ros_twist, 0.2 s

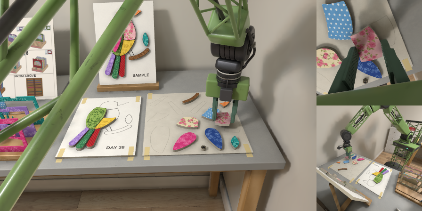R 1000 -168 27, 0 0 -100, 6 -100 0, 42. Camera 358 -220 503, 77 31 -56, 35 -94 -4

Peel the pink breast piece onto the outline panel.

twist: {linear: {x: -0.026, y: 0.196, z: 0.040}, angular: {x: 0.03, y: -0.02, z: 0.16}}
gripper: {position: 0.036}
